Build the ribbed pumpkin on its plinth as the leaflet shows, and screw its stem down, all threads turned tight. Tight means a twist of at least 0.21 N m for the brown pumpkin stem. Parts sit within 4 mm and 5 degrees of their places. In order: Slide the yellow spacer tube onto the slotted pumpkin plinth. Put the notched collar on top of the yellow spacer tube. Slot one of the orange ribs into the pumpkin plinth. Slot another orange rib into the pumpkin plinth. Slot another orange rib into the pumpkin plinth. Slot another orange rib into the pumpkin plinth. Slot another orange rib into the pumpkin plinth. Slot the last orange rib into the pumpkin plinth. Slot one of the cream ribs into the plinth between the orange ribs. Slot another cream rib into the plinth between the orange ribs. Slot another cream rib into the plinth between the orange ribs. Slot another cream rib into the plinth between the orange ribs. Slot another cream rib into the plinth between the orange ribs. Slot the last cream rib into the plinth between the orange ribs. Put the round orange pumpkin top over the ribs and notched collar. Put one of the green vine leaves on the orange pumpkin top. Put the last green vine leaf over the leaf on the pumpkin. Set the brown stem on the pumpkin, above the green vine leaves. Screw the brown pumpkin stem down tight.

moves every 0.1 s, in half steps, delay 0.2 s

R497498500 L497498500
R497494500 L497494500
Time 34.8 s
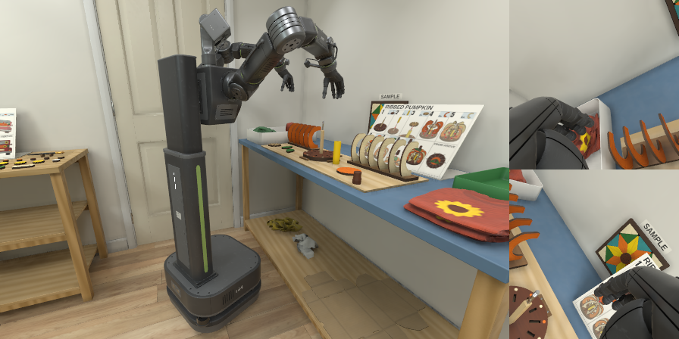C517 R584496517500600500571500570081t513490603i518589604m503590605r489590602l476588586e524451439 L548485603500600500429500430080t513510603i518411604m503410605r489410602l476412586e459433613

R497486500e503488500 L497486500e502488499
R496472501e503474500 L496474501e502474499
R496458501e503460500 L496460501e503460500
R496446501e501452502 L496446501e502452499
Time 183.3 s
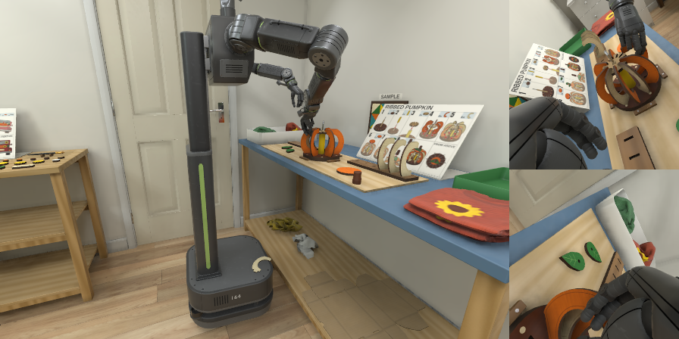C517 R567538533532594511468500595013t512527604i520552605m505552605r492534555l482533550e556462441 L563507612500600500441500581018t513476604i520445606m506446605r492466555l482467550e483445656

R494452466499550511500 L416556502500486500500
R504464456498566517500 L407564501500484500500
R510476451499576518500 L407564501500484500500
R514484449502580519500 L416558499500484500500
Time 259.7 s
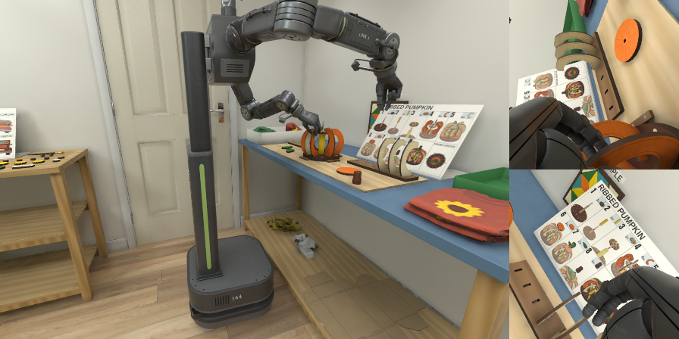C517 R611506455500600500575500567024t513521604i520557605m505557605r491533556l482533550e526451411 L571537523541578546426500567009t512472604i520451605m506450605r491466555l482467550e496512582

Lt500496500i500505499m500504500
Lt500501500i500500499m500505500
Lt500498499i499502499m499500500
Lt501493498i499504499m499501499
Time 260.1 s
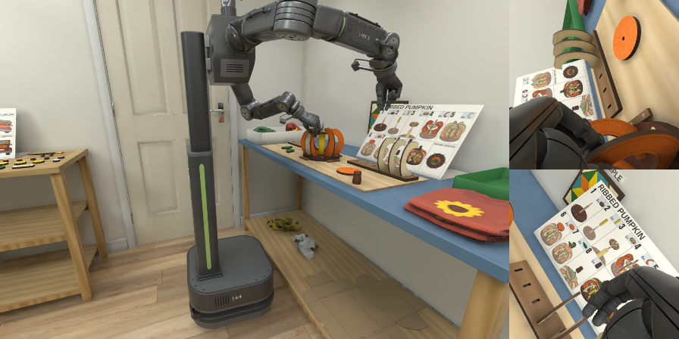C517 R610506455500600500575500567024t513521604i520557605m505557605r491533556l482533550e526451411 L571538524541579546426500567004t512470605i520455606m506454605r491466555l482467550e496512582

Lt502487496i499506499m499502498r500500498l501500498
L500500503497500502500t502486496i498507498m500505498
L502498506495500504500m500505497r500500497
L506498511492500506500t501488496i498508497l501500498
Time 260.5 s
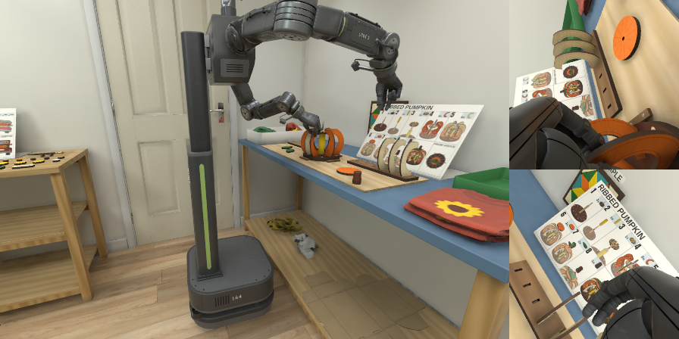C517 R610506455500600500575500567024t513521604i520557605m505557605r491533556l482533550e526451411 L571538524541579546426500567002t512470604i520455606m505454605r491466555l482467550e496512582

L507498512491500507500r500500498
L507498512489500509500r500500498l500500498
L507496512489500509500
L506496511491500507500r500500498l500500498
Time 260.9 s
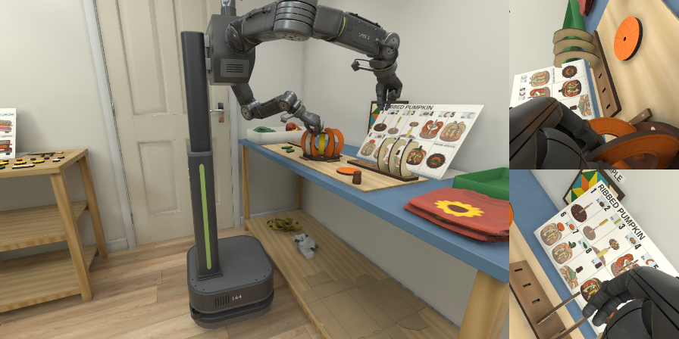C517 R610506455500600500575500567024t513521604i520557605m505557605r491533556l482533550e526451411 L572538525538582543426500567001t512469604i520455606m505455605r492466552l483467547e496512583

L505496509492500506500
L502498506r500499498l500499498
L501498504497500502500
hold
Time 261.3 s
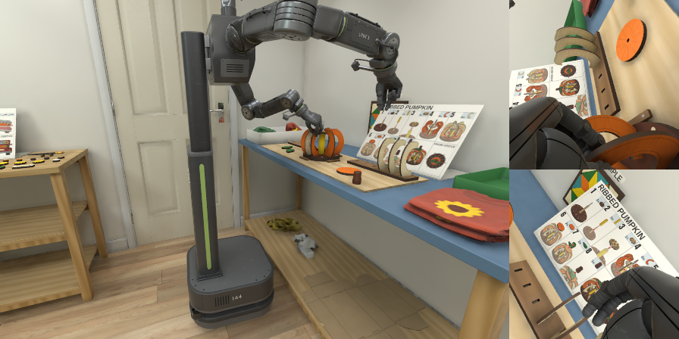C517 R610506455500600500575500567024t513521604i520557605m505557605r491533556l482533550e526451411 L573538526534586538426500567001t512469604i521455606m505455605r492467550l482467545e497512585

Lr500499499l500499499
hold
hold
Le527484522
Lm499505498r500499499e554466544
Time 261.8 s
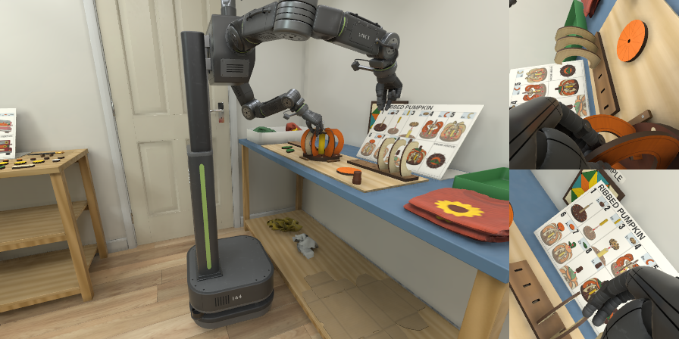C517 R610506455500600500575500567024t513521604i520557605m505557605r491533556l482533550e526451411 L574538527533587537426500567001t512469604i521455606m505455605r492465548l482465543e497512585

Le573450555
Le578442551
L497500502e577434544
Rt500501500i500499500 Lt501494498i499504499m500502499e566438533
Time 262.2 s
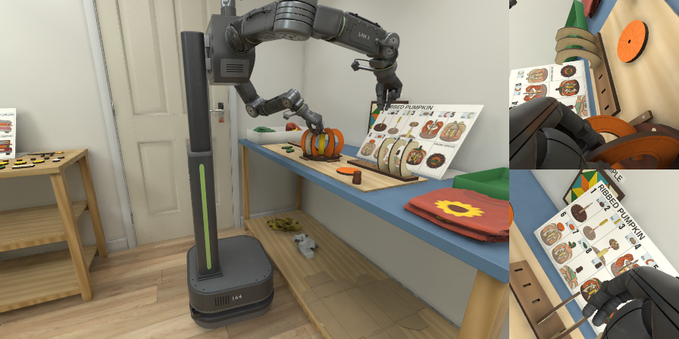C517 R610506455500600500575500567024t513521604i520557605m505557605r491533556l482533550e526451411 L574538527533587537426500567001t512469604i521455606m505455605r492464547l482465543e504507591

Rt500507499i500496499m500497499r500500499l501500499 L497496502t501500500i500500501m501500500e546454520
Rt500501500i500499500m500499500r500501500l501500500 Lt500501500i500499500m500499500e526474510
Rt500507498i499496499m500496499r500501499l500500499 L497496502t500501500i500498500m500498500
R498498504500504500500t500498501i500501501m500500501r500500501l500500501 Lt500502500i500497500m500497500
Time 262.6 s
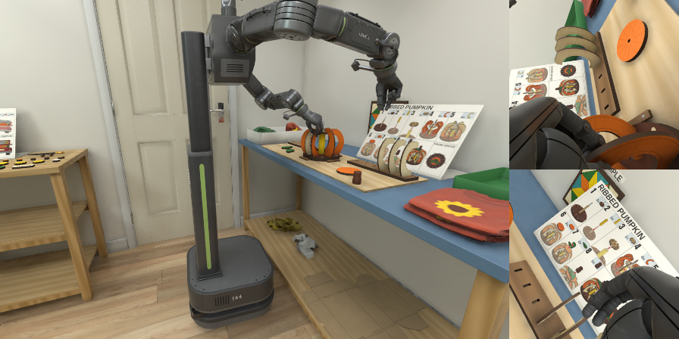C517 R611506455500600500575500567022t513522604i520556605m505557605r492533556l482533550e526451411 L574538527534587537426500567003t512470605i521455606m505454605r492464547l482465543e516497597

R501502504500510500500t500504499i500498499m500498499r500500499l500501500 Lt500502500i500497500m500497500
R505508509500526500500t500497501i500502500m500501500r500500501l500500501 L494492499t500505500i500493499m500495500r500501503l500500502
R508516514500542500500i500501500m500501500 L491482495t500503500i499494499l500501503
R512522521500558500500 L486468488i499496499m500497500r500502504l501502504
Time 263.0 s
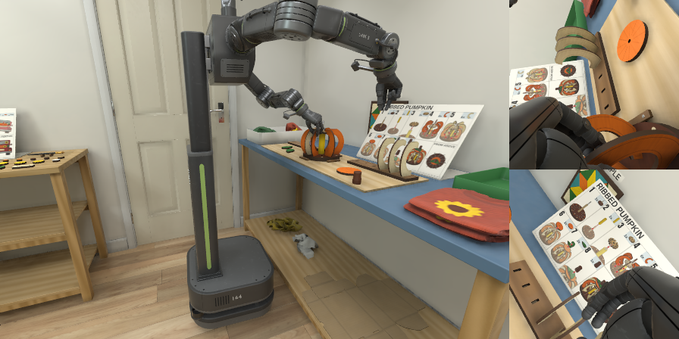C517 R611507455500600500576500565017t513525604i520555605m505555605r492534555l482533550e526451411 L574537527533587537426500567008t512472605i521452606m505451605r492464547l482465543e517496598

R516526523500568500500 L482456483r500501504l501501504
R516526523502570499500 L482442481r500501504l500500503e552442498
R516524523502566499500 L485436491498500501500r500500504l500500502e581392513
R514522522502564499500 L491430505498500504500t500499500r500500502e586366522
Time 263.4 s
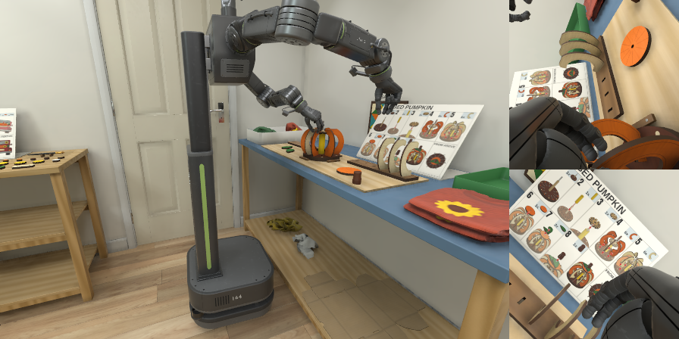C517 R613511458499600501593501538020t513524604i520556605m505556605r492534556l482533551e528454412 L572533525533587537426500567015t512475605i520447605m505447605r492466552l482467547e518495597

R514524522502566499500 L494414522496502505500l500500501e567364534
R516526523502572499500 L494398538493504508500r500500501l500500501e548360549
R517526525500574497500 L492406567490506510500e517376581
R515526526499574498500 L489430597488506514500e482408610
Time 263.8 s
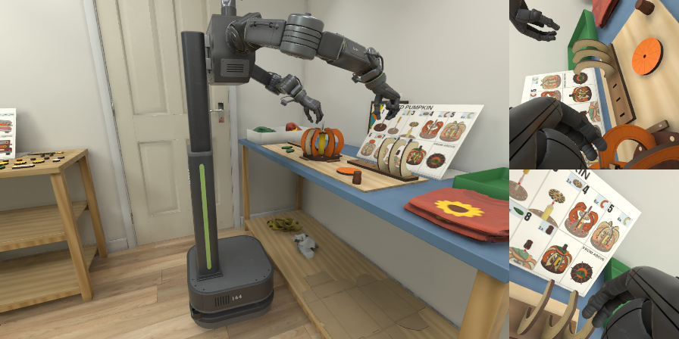C517 R616515461499600503600501498020t513523604i520556605m505556605r492534556l482533551e532462416 L570520524533588535426501567015t512475605i520447605m505447605r492466555l482467549e531475600

R512526526500568500500e547542560 L489460610487506515500
R512524526500562500500e561486546 L489480610488506514500
R513522523500558500500e576432540 L490492604489506511500
R512522516499558498500e583408545 L490496604489506511500
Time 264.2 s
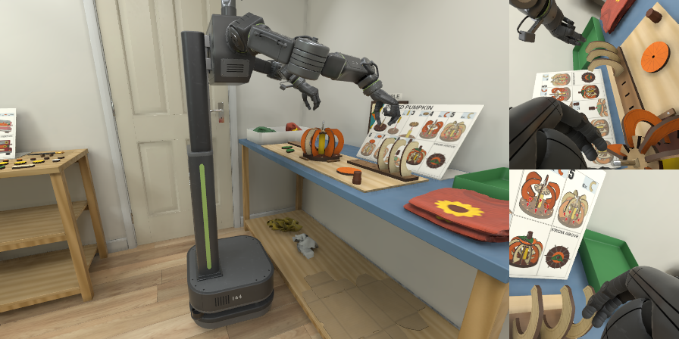C517 R620521465501600504589501455020t513523604i520556605m505556605r492534556l482533551e539473426 L569507538528592528429500570014t513474605i520447605m505447605r492466556l482467550e530458617

R511520511499560498500e580408557 L489498607489506511500
R511520511499562498500e579416575 L488498615488506514500
R514518512499564498500e570434587 L488498625487506515500
R512512509499554498500e553456578 L489498633487508515500
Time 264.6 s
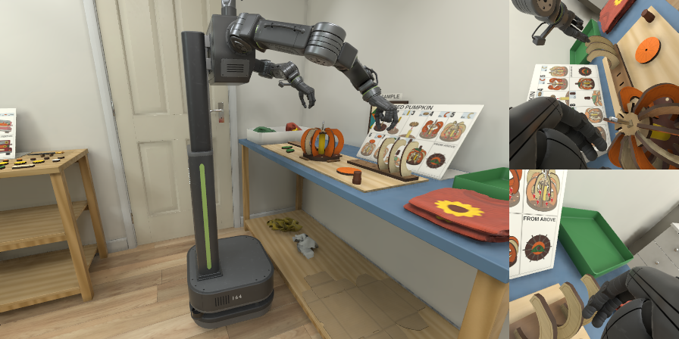C517 R622526470502600504568501427020t513523604i520556605m505556605r492534556l482533551e553460434 L568507557522595521432500573014t513474605i520447605m505447605r492466556l482467550e517454635

R509508508499540498500e535478561 L489498635487508515500
R502504506499522498500e519490538 L487498634487508515500
L488496631485508517500
L490496627487508515500
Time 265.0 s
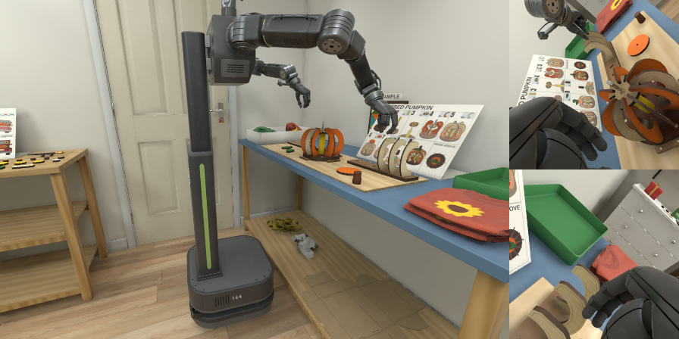C517 R625529471505600502540500408020t513523604i520556605m505556605r492534556l482533551e563451446 L566507579514598512436500577014t513474605i520447605m505447605r492466556l482467550e500448649

L491498619487508515500
L492500595490508513500
L493500566493506511500
L495498536
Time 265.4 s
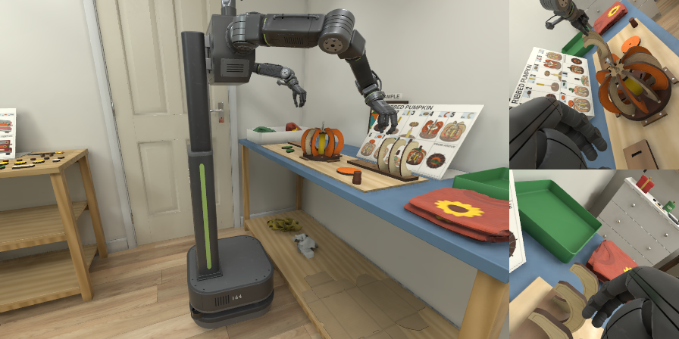C517 R625529472505600502536500407020t513523604i520556605m505556605r492534556l482533551e564450448 L565507602505600503439500580014t513474605i520447605m505447605r492466556l482467550e486446655

hold
hold
hold
hold
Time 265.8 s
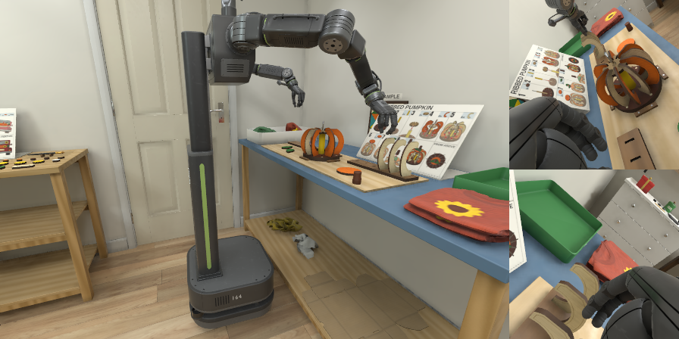C517 R625529472505600502536500407020t513523604i520556605m505556605r492534556l482533551e564450448 L564507611500600500442500581014t513474605i520447605m505447605r492466556l482467550e484447655

hold
hold
R499500498 L498500497
hold
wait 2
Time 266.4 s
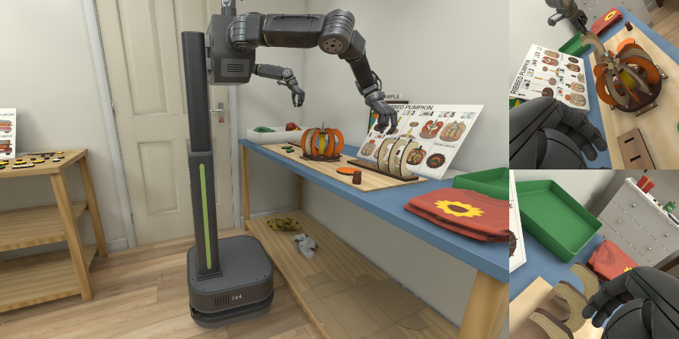C517 R625529472505600502536500407020t513523604i520556605m505556605r492534556l482533551e564450448 L564507611500600500442500581014t513474605i520447605m505447605r492466556l482467550e484447655

R497512500e503500510
R497526500e506500518
R499542498e508512524
R499550498t500502500i500498500m500498500
R499550498t500504500i500495500m500496500
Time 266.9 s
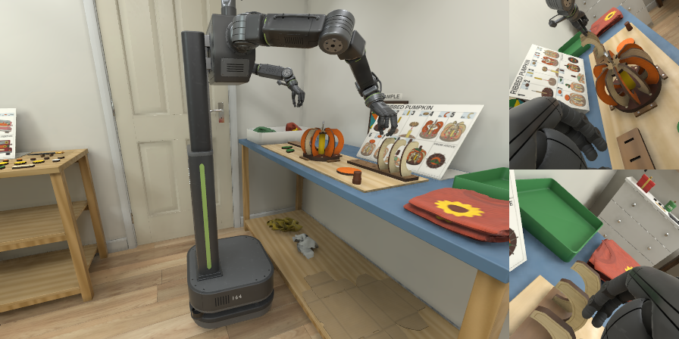C517 R625531472505600502536500407020t513523604i520556605m505556605r492534556l482533551e564450449 L564507611500600500442500581014t513474605i520447605m505447605r492466556l482467550e484446655

R497540500t500504500 L499498498
R496526498t500504500i500495500m500496500
Rt500504500i500495500m500496500
R497502500500500500500i500495500m500496500
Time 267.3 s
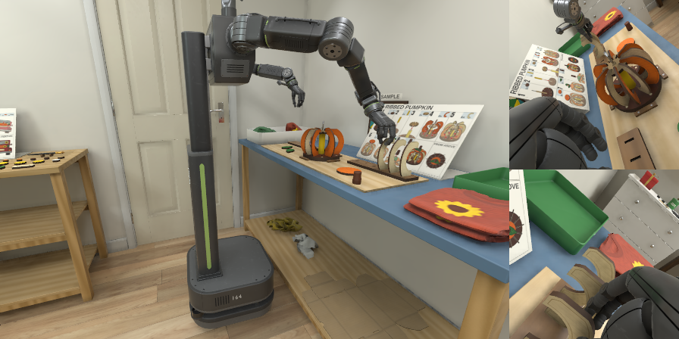C517 R626540472505600502536500407013t513526604i520552605m505553605r492534556l482533551e565455453 L564507611500600500442500581014t513474605i520447605m505447605r492466556l482467550e484447655

Rt500504500i500495500m500496500
Rt499504500i500495500m500496500
Rt500499500i500498500m500496500
Ri500500499m500495500
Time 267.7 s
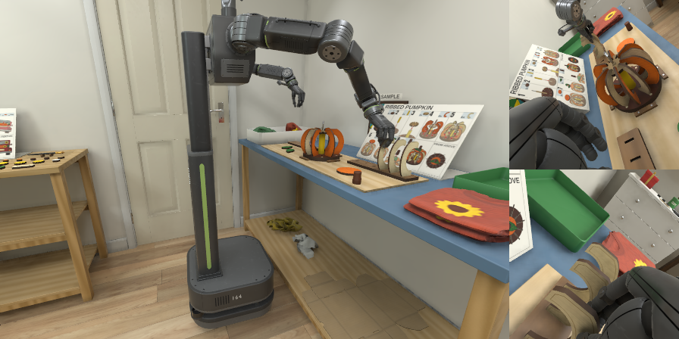C517 R625542472505600502536500407005t513530604i520547606m505548605r492534556l482533551e565456453 L564507611500600500442500581014t513474605i520447605m505447605r492466556l482467550e484447655

R499496498t501515495i498492497m500495497r500500499l500500499
R499488498t504530485i496485493m499490493r500500497l501500498
R499476498t505539477i495481491m499486490
R498456501500498500500i494481490m498484490l501500498
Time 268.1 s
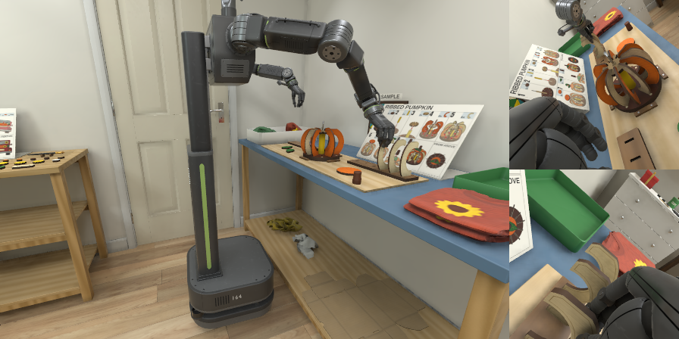C517 R625541472505600502536500407003t513529605i520545605m505544605r492534556l482533550e565456453 L564507611500600500442500581014t513474605i520447605m505447605r492466556l482467550e484447655

R502436503500494500500r500500498l501500498e503456490
R515412509500484500500r500500498e503438490
R526392518500472500500t506535478m498484490r500500498l500500498e501432489
R534380527500460500500e495434484
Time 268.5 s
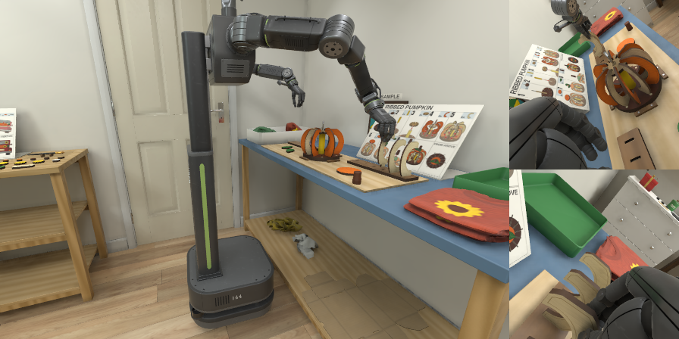C517 R626535472505600502537500407000t512532604i520544605m506545605r492534553l483533548e565452451 L564507611500600500442500581014t513474605i520447605m505447605r492466556l482467550e484447655

R535380536502450499500r500500498l500500498e491438482
R530398548500438497500
R521426560500428497500
R512456571500422497500t506535479i494480489r500501498l500501498
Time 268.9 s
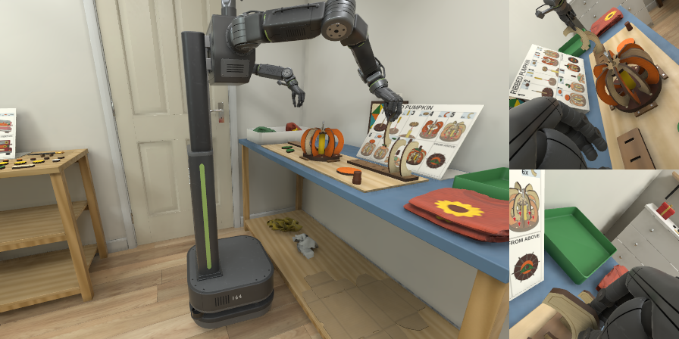C517 R632515476505600503557500418000t512533604i520544605m506545605r492534551l482533546e564439448 L564507611500600500442500581014t513474605i520447605m505447605r492466556l482467550e484447655

R508480575502420499500
R504494578502420499500
R502500577503420498500
R500500578503420498500r500501499l500501499
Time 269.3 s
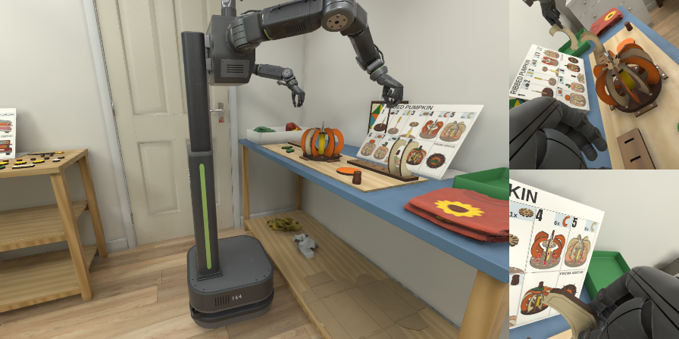C517 R635505488504600505587499451000t512532604i521544605m506545605r492534549l482534544e563435445 L564507611500600500442500581014t513474605i520447605m505447605r492466556l482467550e484447655

R500500578503420498500
R502500577503420498500e510502523
R502500577504420499500
R502500577504420499500
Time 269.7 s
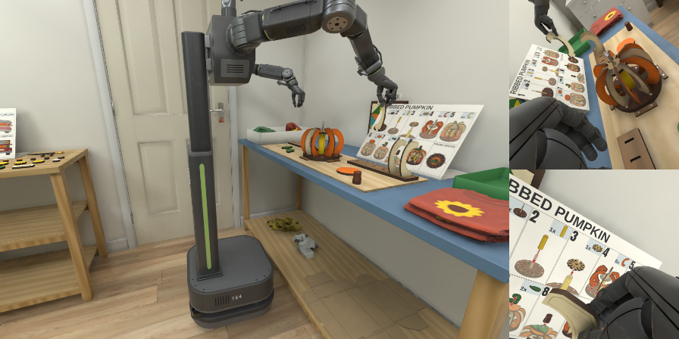C517 R636505502501600506600499499000t512532604i521544605m506545605r492535548l482534543e563436446 L564507611500600500442500581014t513474605i520447605m505447605r492466556l482467550e484447655

R502500577506420498500
R497504578506420498500
R490510576506420501500
R477520571506420501500
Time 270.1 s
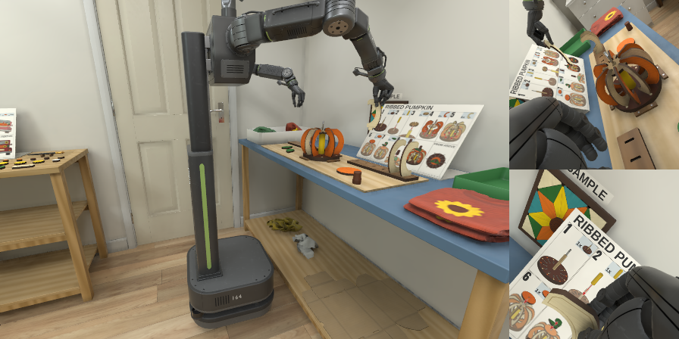C517 R637505516498600508588498547000t512532604i521544605m506545605r492535547l482535543e566438452 L564507611500600500442500581014t513474605i520447605m505447605r492466556l482467550e484447655

R463532567506420501500
R445544560504420499500t507535479r499501499
R432556556503420500500e504558560
R419564553503420500500e499556561
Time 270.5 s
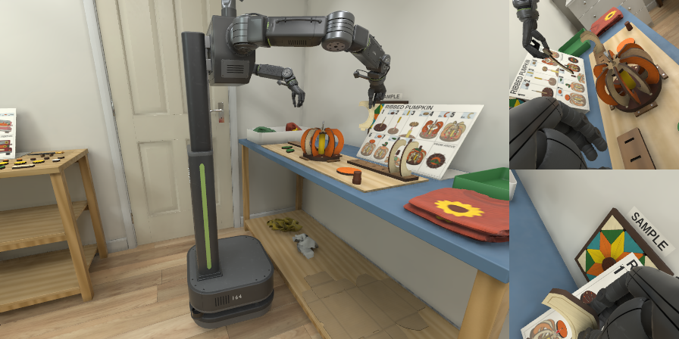C517 R634508529493599508556497583000t512532604i521544605m506545605r492535547l482535543e568449460 L564507611500600500442500581014t513474605i520447605m505447605r492466556l482467550e484447655

R412570550504420502500e496554566
R413570547502424503500e495550575
R419566543501428502500e493544579
R436550535501444502500e493532569
